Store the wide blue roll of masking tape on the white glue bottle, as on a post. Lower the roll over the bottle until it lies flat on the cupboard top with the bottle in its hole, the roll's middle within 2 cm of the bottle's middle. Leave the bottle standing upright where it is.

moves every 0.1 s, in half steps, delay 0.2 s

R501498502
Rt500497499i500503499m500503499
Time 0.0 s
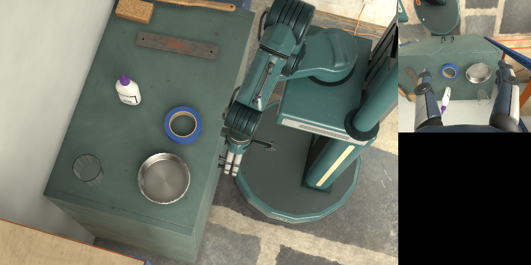C572 R526848352500600500471500404106t500437622i510562623m490562623e552771400

R503500503t500489494i500512494m500512494
Rt500479486i500522486m500522486
Rt500475481i500526481m500526481
Rt500480483i500520483m500520483
hold
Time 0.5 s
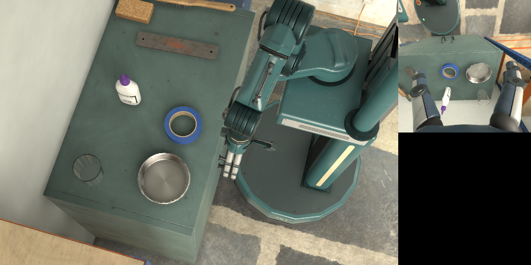C572 R526848352500600500471500404106t500422614i510578615m490578615e552771400

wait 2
Ri500502498m500502498
R496504511496506498500t500509508i500493505m500493505
R490510523492512496500t500512510i500490507m500490507
R483514534487518493500i500489508m500489508
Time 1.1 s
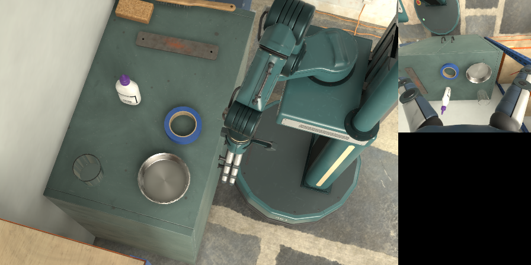C572 R526848352500600500471500404106t500407600i510591604m490591604e552771400

R478520543484524490500
R475524548483526488500t500498497i500495503m500495503
R472526551480528488500t500504502i500496503m500496503
R472528551480528488500t500508505i500497501m500497501
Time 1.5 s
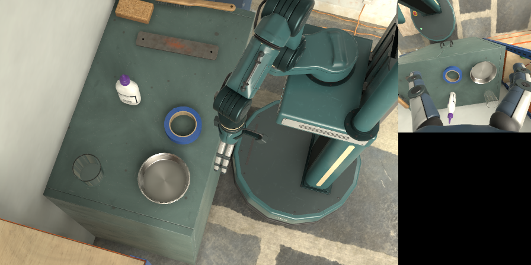C572 R523852358505599491458494409106t500420612i510580612m490580612e551771406

R472528551480528488500t500502502i500498501m500498501
R473528550480528488500t500504503i500495503m500495503
R473528550480530488500t500511506i500489506m500489506
R473530550480530488500t500503502i500500501m500500501
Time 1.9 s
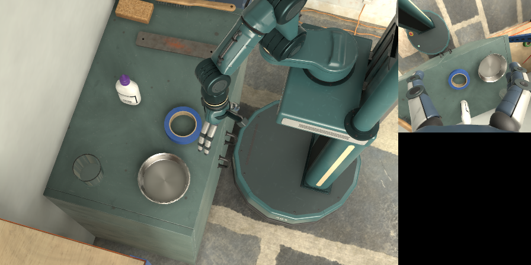C572 R516858369511596474439486422106t500424614i510576614m490576614e547771414

R475530548482528487500t500496498i500504498m500504498
R475530548482528487500t500493496
R475532548480530488500
R476534547480530488500
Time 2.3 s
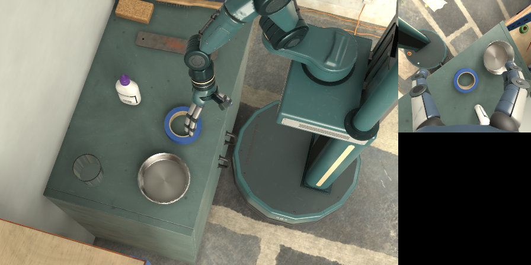C572 R510865379513589457421483441106t500428617i510573617m490573617e540774420

R475534546480528488500
R474536544481528489500
R475538543481528489500
R477540542480530488500
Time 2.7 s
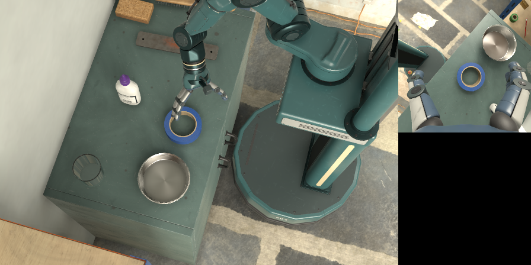C572 R503873389510580441409484462106t500424614i510576615m490575615e530779428

R477542539480530488500
R478546533480528488500
R480548529483528488500
R484548518484526490500
